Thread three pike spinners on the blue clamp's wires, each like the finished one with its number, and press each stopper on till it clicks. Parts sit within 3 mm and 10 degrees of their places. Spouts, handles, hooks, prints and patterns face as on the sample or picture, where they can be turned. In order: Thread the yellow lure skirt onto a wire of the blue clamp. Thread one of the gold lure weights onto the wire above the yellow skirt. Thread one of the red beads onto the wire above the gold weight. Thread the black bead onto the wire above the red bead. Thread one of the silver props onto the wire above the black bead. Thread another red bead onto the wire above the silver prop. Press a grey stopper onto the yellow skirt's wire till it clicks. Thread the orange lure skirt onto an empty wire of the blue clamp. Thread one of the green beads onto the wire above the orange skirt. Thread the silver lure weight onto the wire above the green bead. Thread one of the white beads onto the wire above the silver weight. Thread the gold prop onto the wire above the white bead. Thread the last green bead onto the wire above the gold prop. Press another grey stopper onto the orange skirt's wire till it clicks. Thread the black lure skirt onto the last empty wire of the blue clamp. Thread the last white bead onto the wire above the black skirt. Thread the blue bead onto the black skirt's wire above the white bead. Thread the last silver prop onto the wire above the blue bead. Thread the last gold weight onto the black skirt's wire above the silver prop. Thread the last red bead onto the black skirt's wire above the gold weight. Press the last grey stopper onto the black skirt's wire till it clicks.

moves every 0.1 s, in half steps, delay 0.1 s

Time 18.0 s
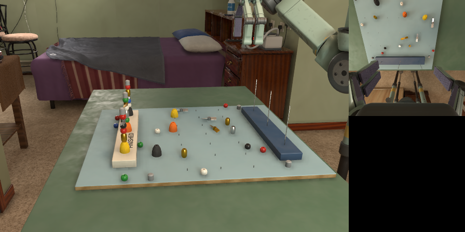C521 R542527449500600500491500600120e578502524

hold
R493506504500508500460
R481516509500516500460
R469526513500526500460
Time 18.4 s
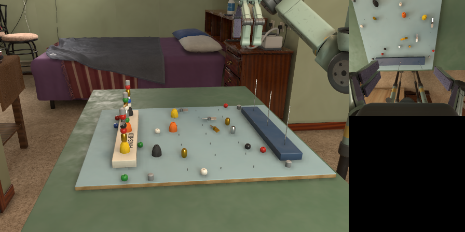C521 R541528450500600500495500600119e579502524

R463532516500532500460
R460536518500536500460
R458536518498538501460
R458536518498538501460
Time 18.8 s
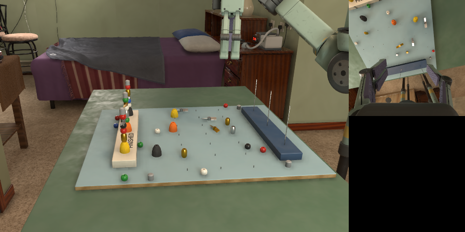C521 R533535453500600500518500598089e579502525

R459538520501538502460e494512505
R459538520501536502462e484526506
R458540518500536500500e485522505
R458540518500538500500e491512502
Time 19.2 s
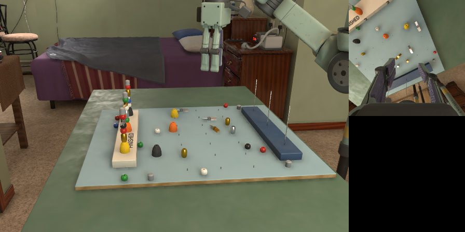C521 R524543457500600500544500590052e578505526

R458540518501538502500e494504500
R458540518500538503500
R459540520498538501500
R459542520500538500500e480532504
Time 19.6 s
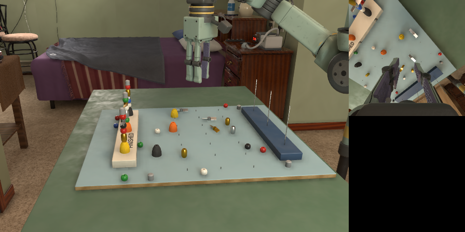C521 R515551461500600500567500574037e576507526

R458544518500538500500e474538504
R456548517500538500500e477532501
R458548518501536502500
R462548517501534502500
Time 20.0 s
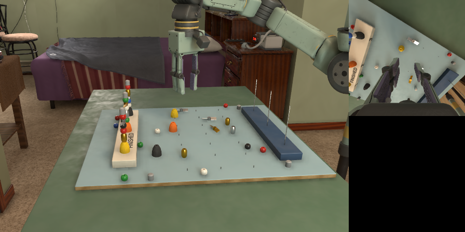C521 R506561465501600500585500553037e572513526

R466544516501530502500
R475538511500522503500
R485530507498514501500
R493518504500508500500
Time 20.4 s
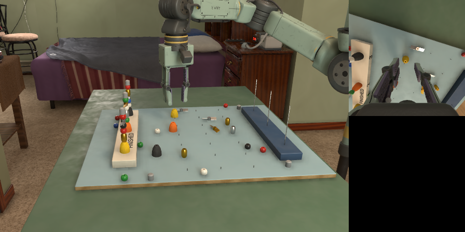C521 R500570468500600500593500536037e569516525

R496512501
hold
R500502500
hold
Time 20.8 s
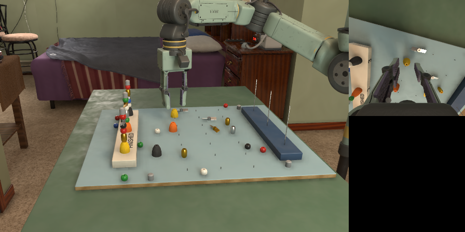C521 R499572468500600500594500533037e568518526

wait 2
R500516500
R500532497
R500536497
R500526500
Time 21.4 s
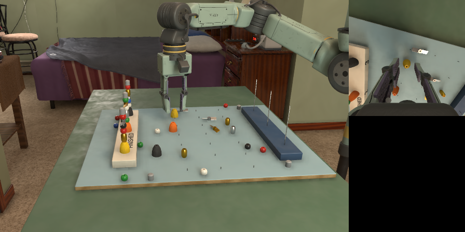C521 R499576468500600500594500533037e568519526

R500518500
R500512500
hold
hold
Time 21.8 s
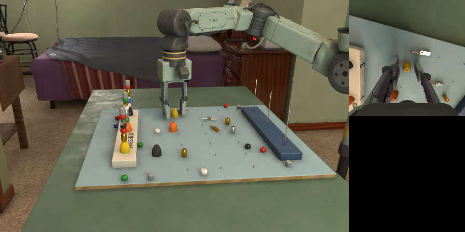C521 R499579468500600500594500533037e568521526

R500500500498500501478
hold
R500500500500500500500
hold
